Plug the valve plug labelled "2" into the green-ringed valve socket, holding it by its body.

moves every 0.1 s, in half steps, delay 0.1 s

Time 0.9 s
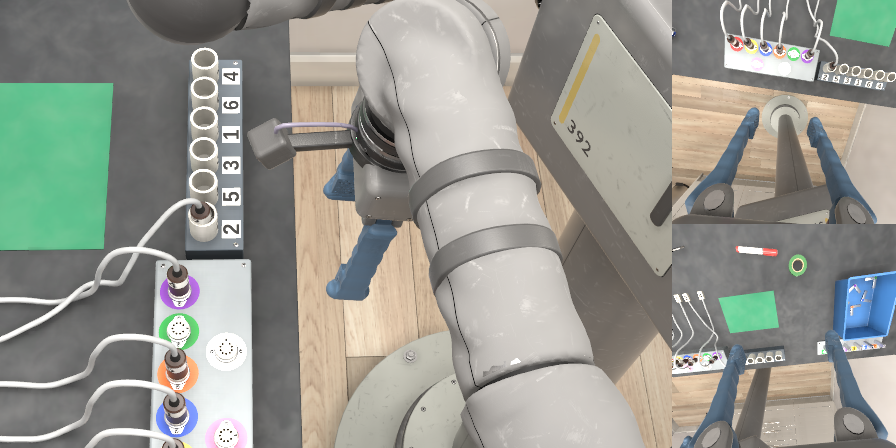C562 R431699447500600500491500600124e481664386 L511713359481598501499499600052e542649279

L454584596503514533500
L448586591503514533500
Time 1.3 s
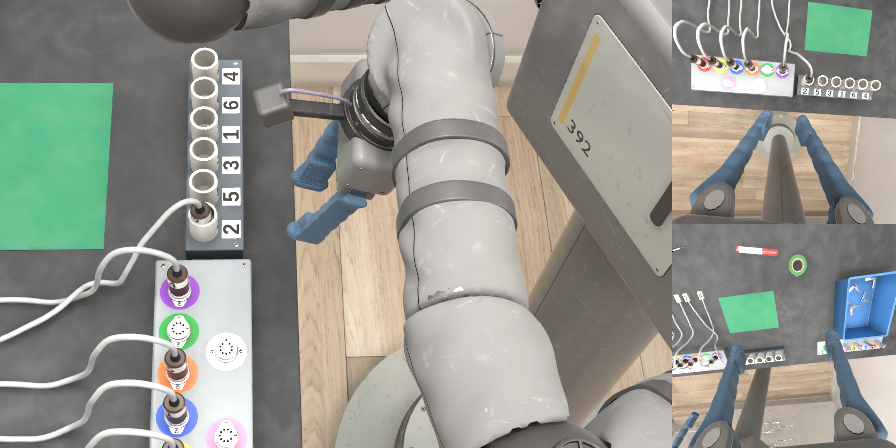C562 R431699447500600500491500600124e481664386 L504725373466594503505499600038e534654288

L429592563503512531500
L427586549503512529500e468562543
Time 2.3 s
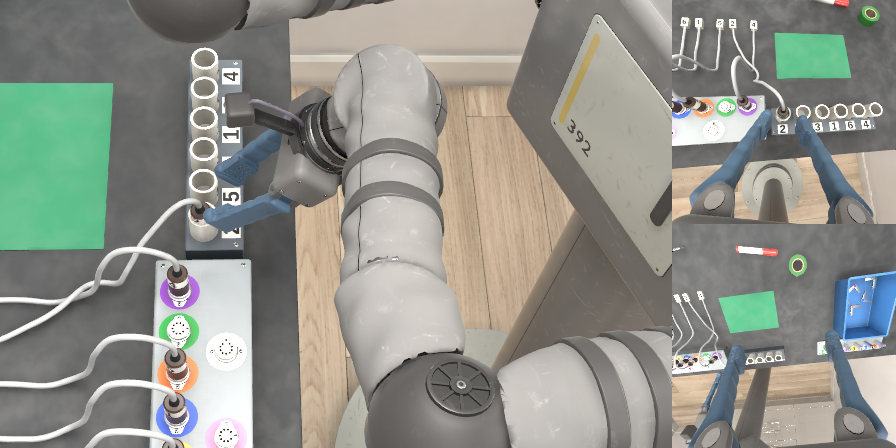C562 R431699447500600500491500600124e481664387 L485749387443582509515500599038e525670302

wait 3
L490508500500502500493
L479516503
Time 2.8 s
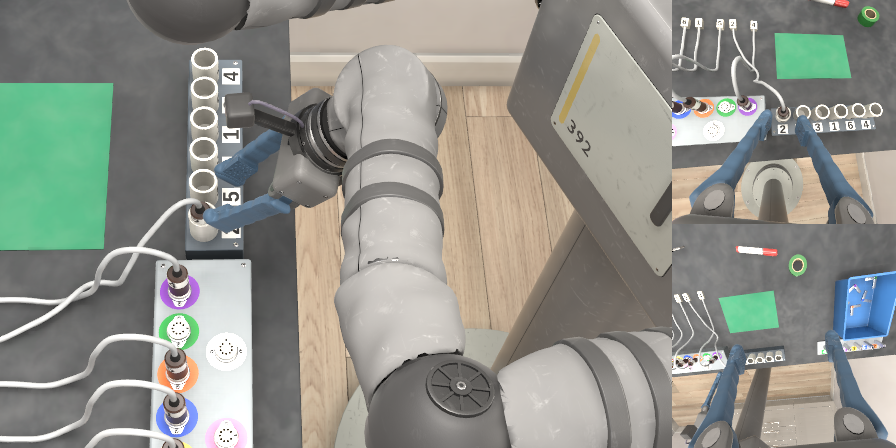C562 R431699447500600500491500600124e481664387 L485749387443582509515500599038e525670302

L465530504
L459536505500500500500
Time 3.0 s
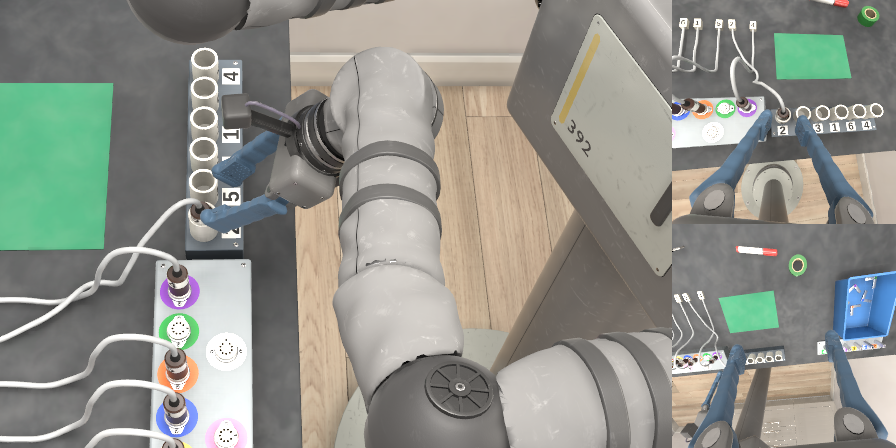C562 R431699447500600500491500600124e481664387 L483750387443582509516500599038e525670302

L463534504
L473528502
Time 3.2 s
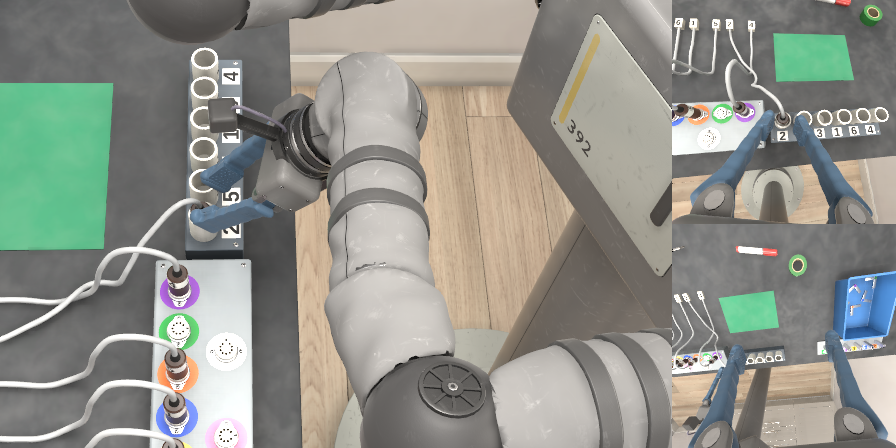C562 R431699447500600500491500600124e481664387 L479753388444582509516500599031e524674303

L486516502
hold
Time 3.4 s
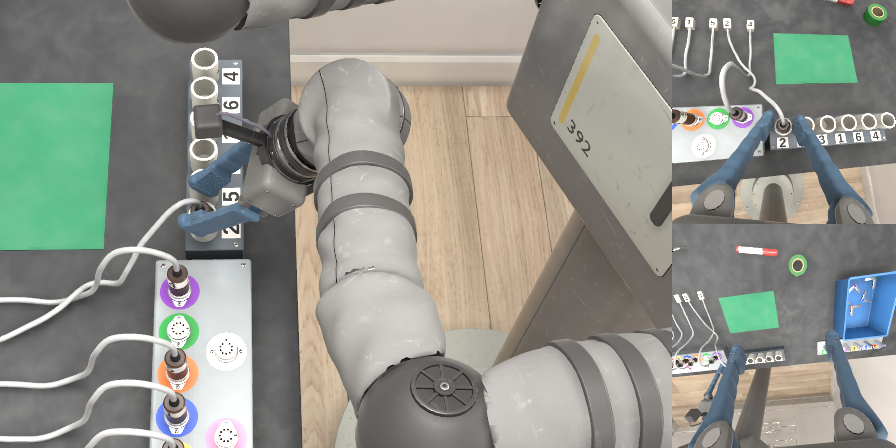C562 R431699447500600500491500600124e481664387 L477755388444582509516500599031e524675303

L498504502
hold
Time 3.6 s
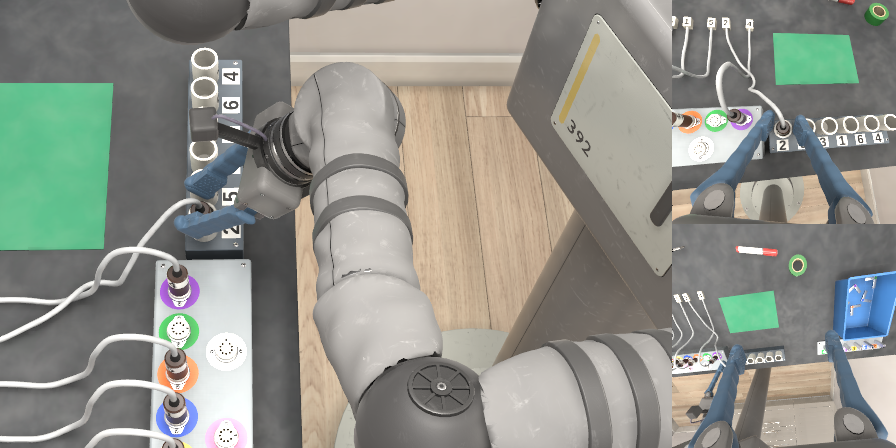C562 R431699447500600500491500600124e481664387 L477756388444582509516500599031e524676304

L500500500500500500469
L500500500
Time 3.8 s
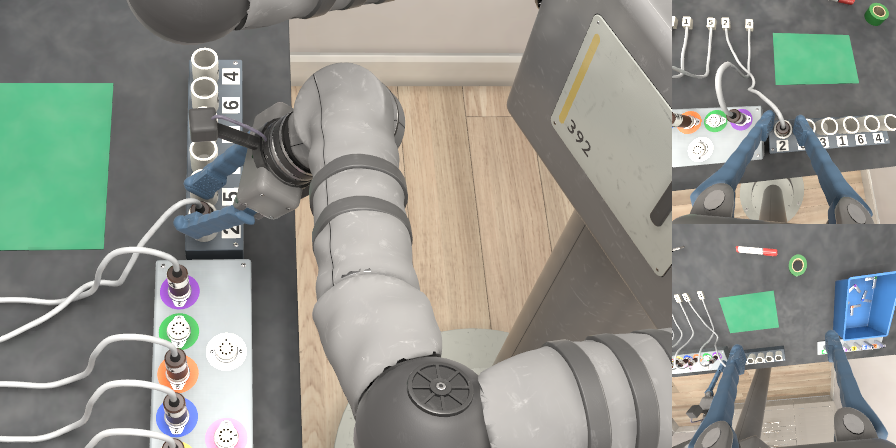C562 R431699447500600500491500600124e481664387 L477756388443582509516500599031e524676304

hold
hold
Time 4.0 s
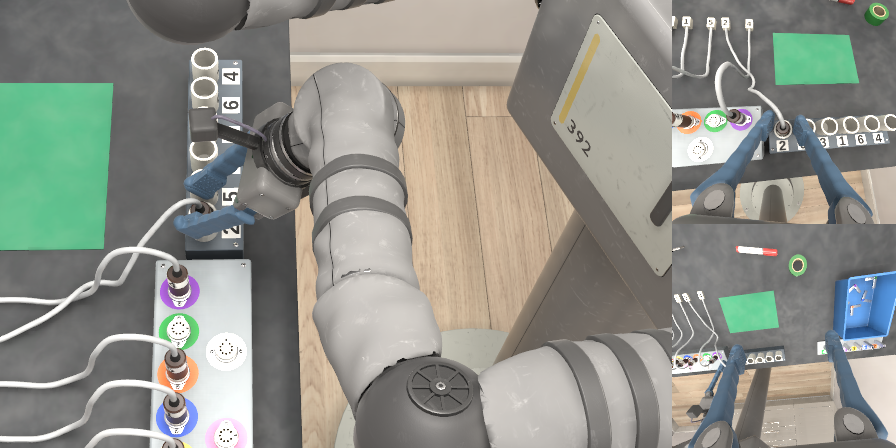C562 R431699447500600500491500600124e481664387 L477756388444582509516500599031e524676304

hold
hold
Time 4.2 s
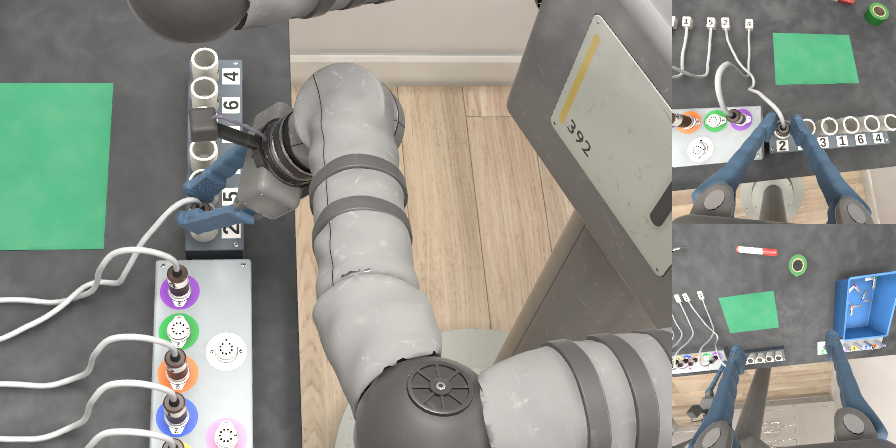C562 R431699447500600500491500600124e481664387 L477756388444582509516500599019e524676304

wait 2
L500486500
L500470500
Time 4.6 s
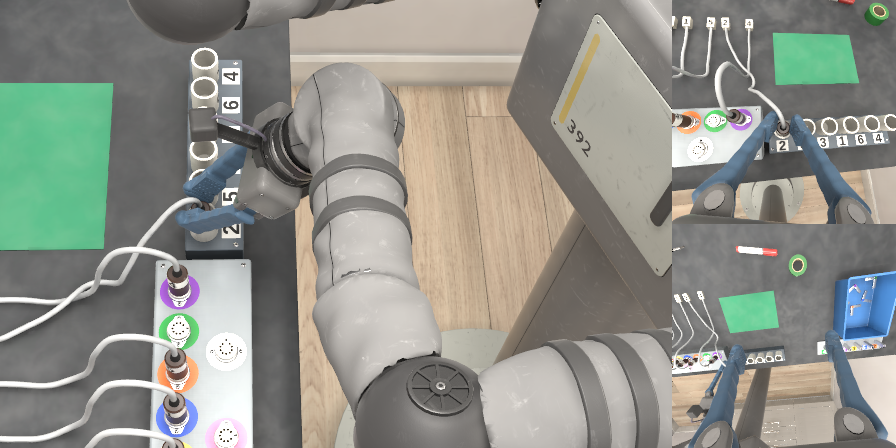C562 R431699447500600500491500600124e481664387 L477756388444582509516500599019e524676304

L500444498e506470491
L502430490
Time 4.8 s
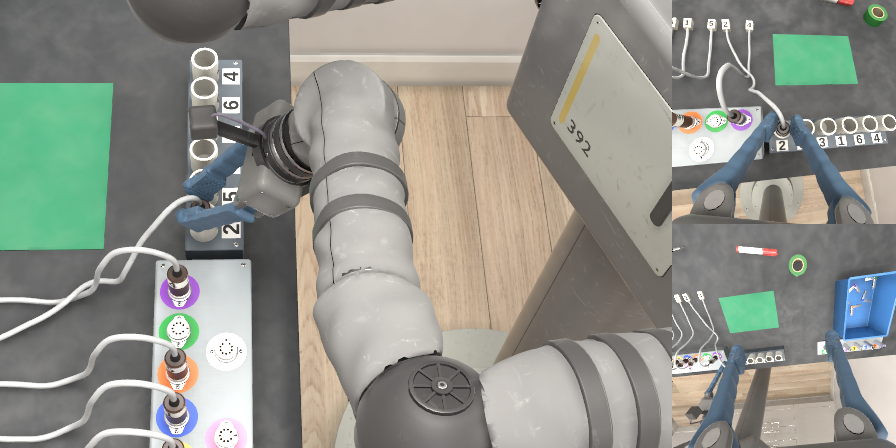C562 R431699447500600500491500600124e481664387 L477754388443582509516500599020e524673303

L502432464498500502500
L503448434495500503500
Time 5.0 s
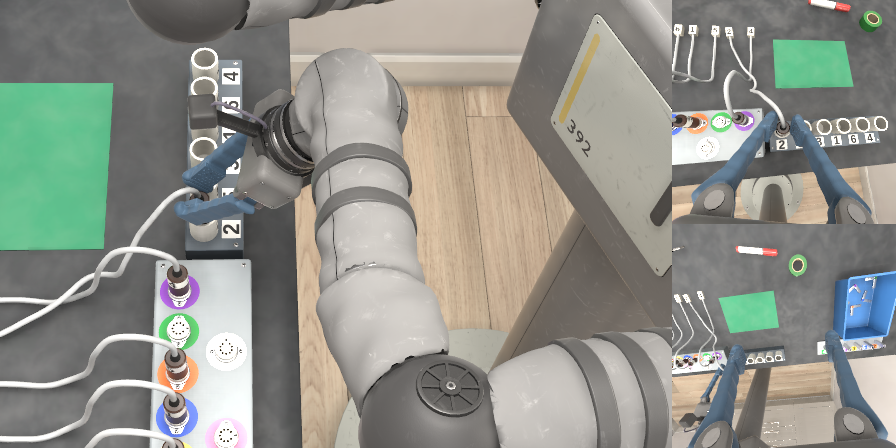C562 R431699447500600500491500600124e481664387 L477749388443582509516500599021e525672302

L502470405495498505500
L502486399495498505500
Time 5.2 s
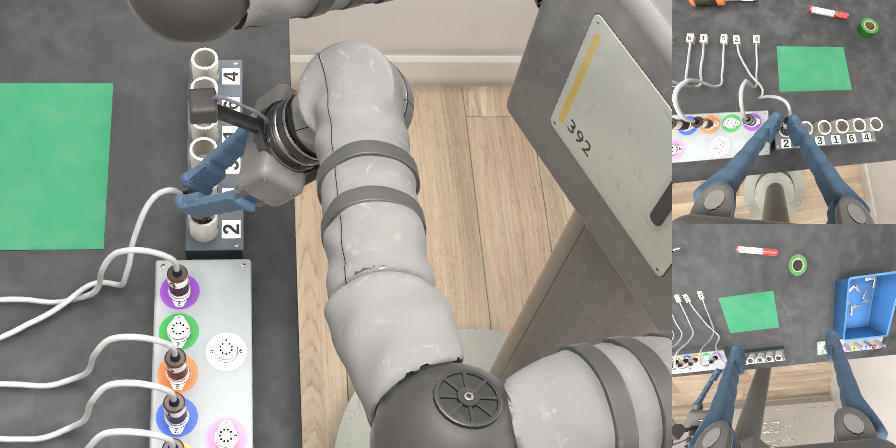C562 R431699447500600500491500600124e481664387 L477744383443582508516501599000e527668299

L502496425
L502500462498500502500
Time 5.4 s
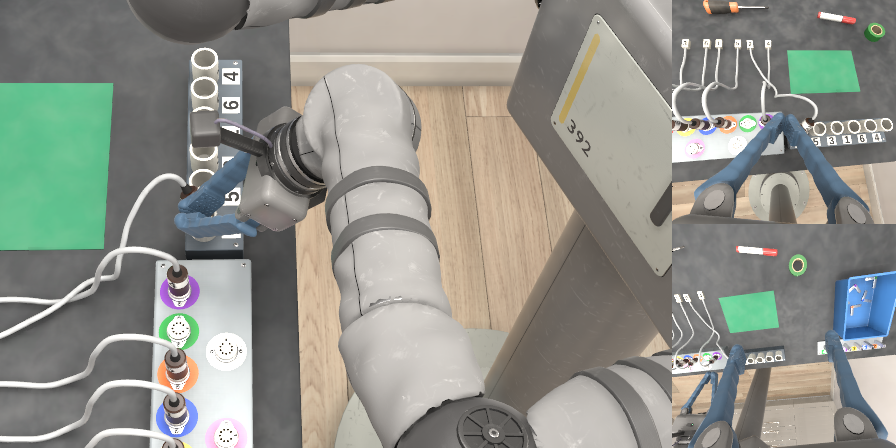C562 R431699447500600500491500600124e481664387 L477742375441581507515503599000e530665292

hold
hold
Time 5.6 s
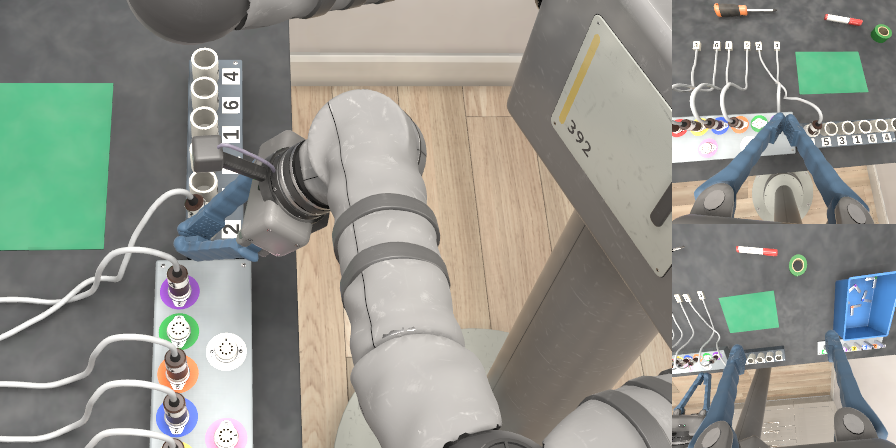C562 R431699447500600500491500600124e481664387 L477742370441580507515503599000e531665288

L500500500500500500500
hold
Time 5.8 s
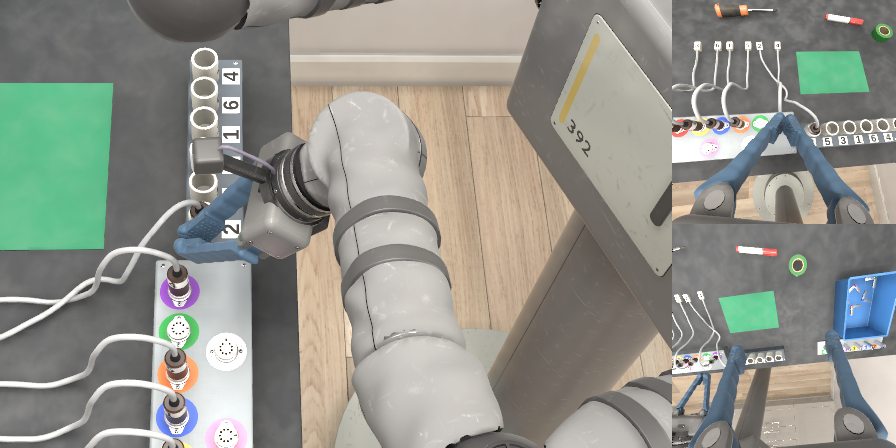C562 R431699447500600500491500600124e481664387 L477742370441580506515503599000e531665288

hold
L504504511500500500534
L510510524502500498500
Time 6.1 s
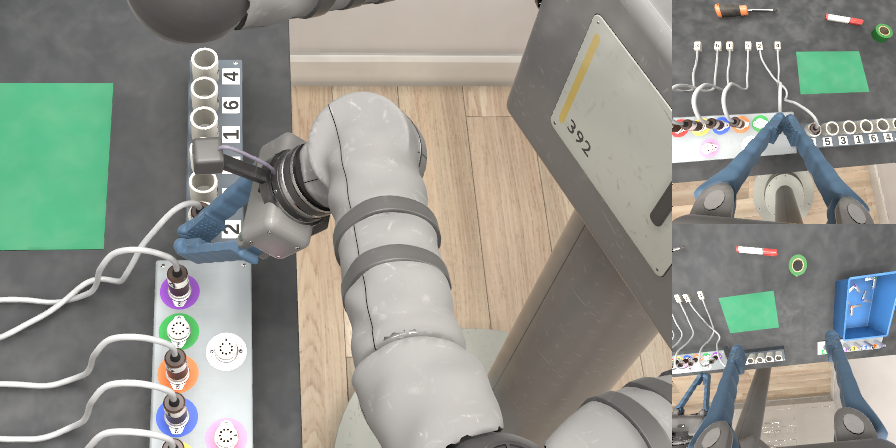C562 R431699447500600500491500600124e481664387 L477742370441580507515503599000e531665288

L521518546
L528526563505500497500
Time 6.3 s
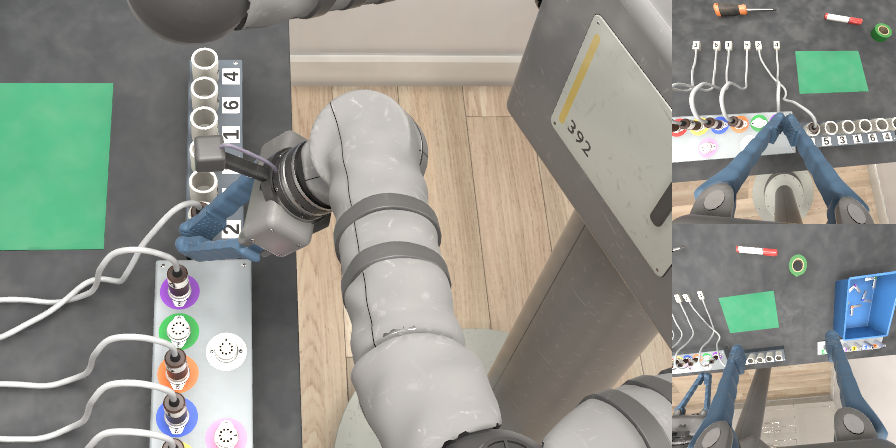C562 R431699447500600500491500600124e481664387 L478743371441580507515503599004e531665289

L533528572
L531526570503500496500
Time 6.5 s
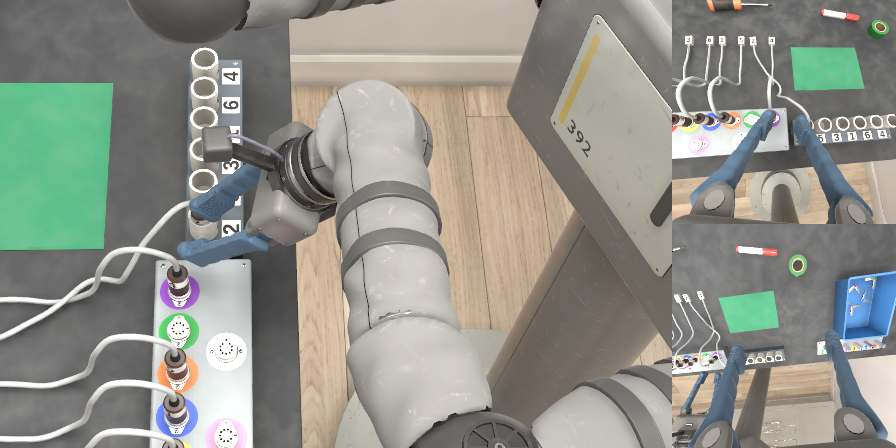C562 R431699447500600500491500600124e481664387 L480745376441581507515502599034e529666292

L523520555503500496500
L516514537
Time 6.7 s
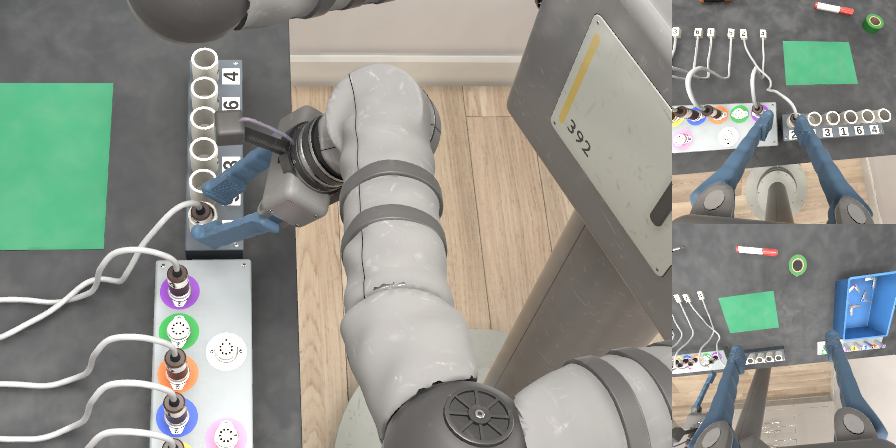C562 R431699447500600500491500600124e481664387 L483747382442581508515501599034e527667298

L509508520
hold
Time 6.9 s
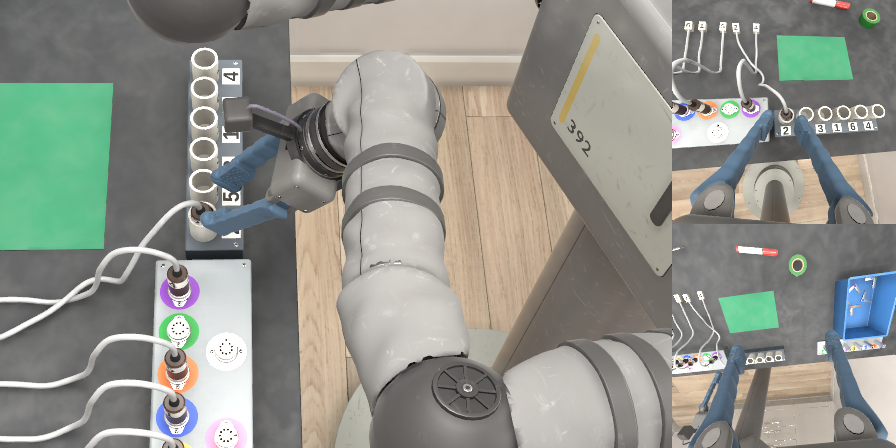C562 R431699447500600500491500600124e481664386 L484748386443582509515500599034e526668301

hold
hold
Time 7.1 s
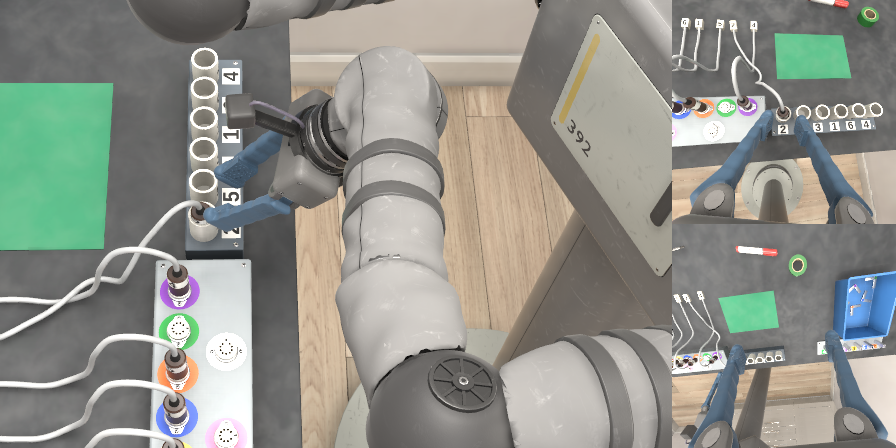C562 R431699447500600500491500600124e481664387 L485749387443582509515500599034e525669302

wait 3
L490508500500502500497
L479518503
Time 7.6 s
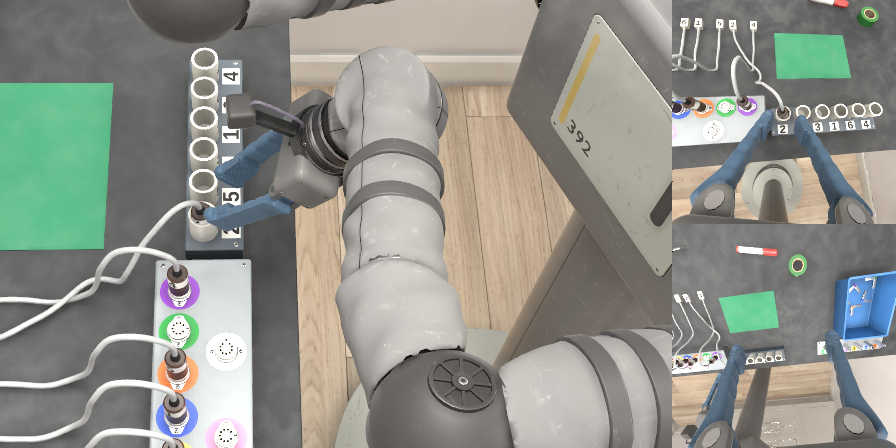C562 R431699447500600500491500600124e481664387 L485749387443582509515500599034e525669302

L465530502
L459536505
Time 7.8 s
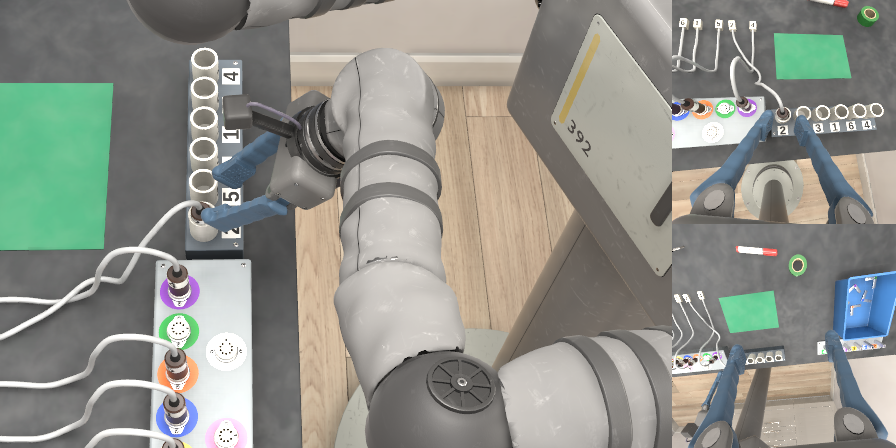C562 R431699447500600500491500600124e481664387 L483750387443582509516500599034e525670302

L463532504e493536507
L475526504
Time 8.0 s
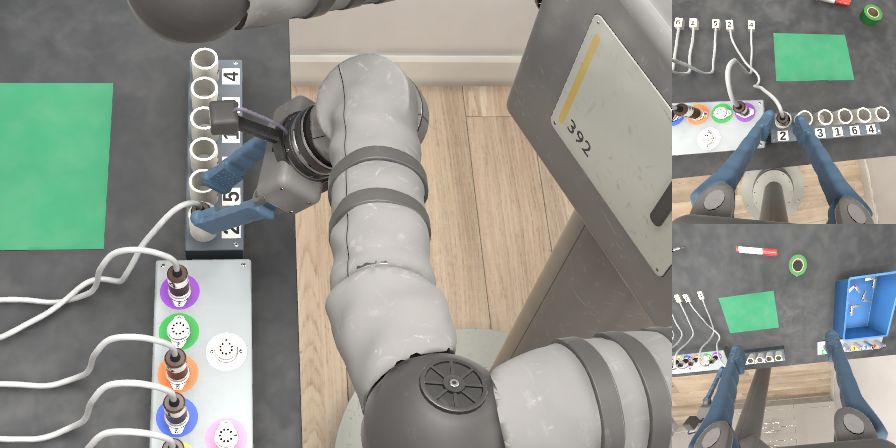C562 R431699447500600500491500600124e481664387 L480753387443582509516500599031e525672303

L488516502
L494510501
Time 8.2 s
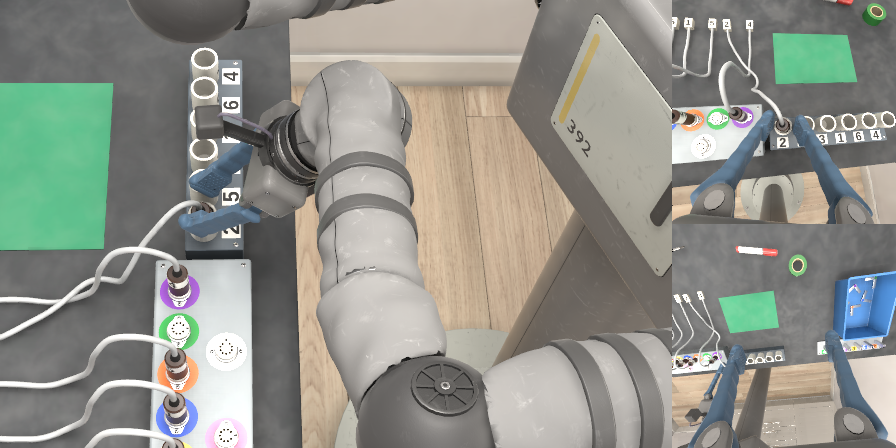C562 R431699447500600500491500600124e481664387 L478755388443582509516500599031e524675303

hold
hold
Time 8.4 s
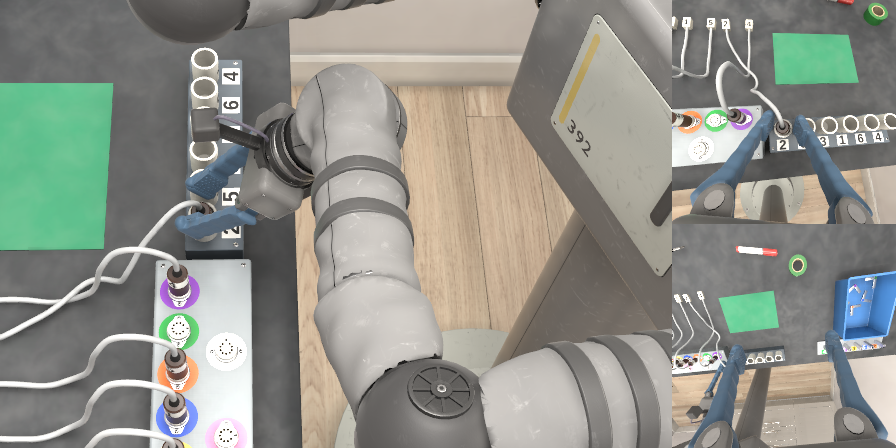C562 R431699447500600500491500600124e481664387 L477756388443582509516500599031e524676303

hold
L500500500500500500469
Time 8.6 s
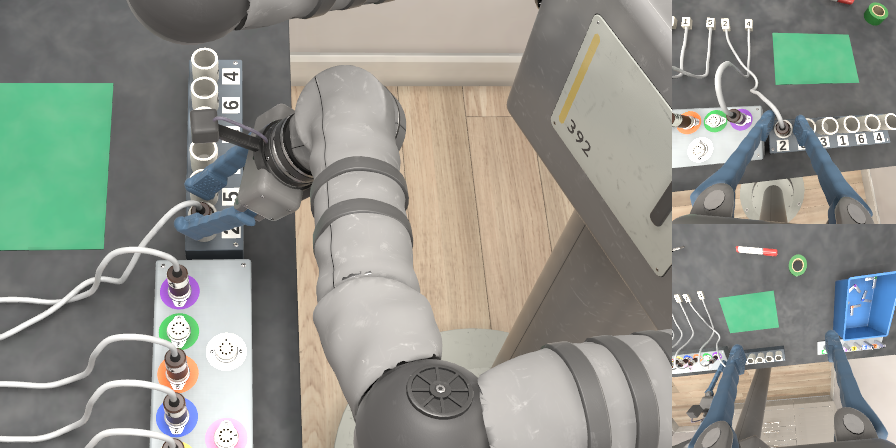C562 R431699447500600500491500600124e481664387 L477756388443582509516500599031e524676303

hold
hold
hold
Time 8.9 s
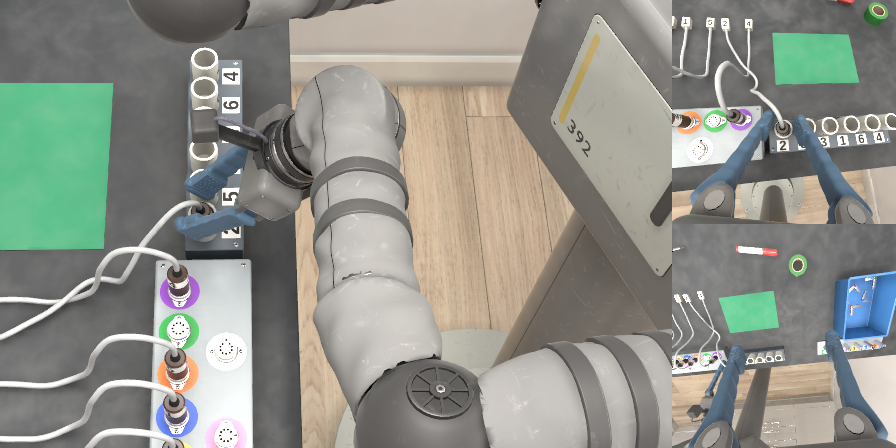C562 R431699447500600500491500600124e481664387 L477756388443582509516500599030e524676303

L500500498
hold
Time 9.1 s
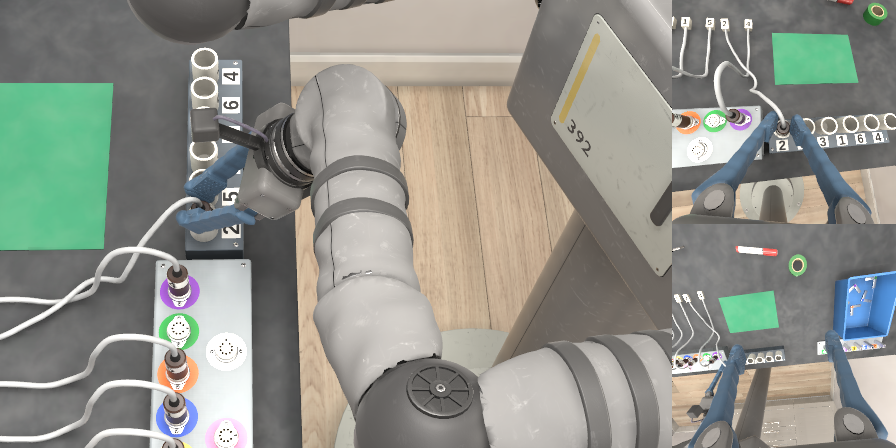C562 R431699447500600500491500600124e481664387 L477756388443582510516500599019e524676303

hold
hold
L500486500
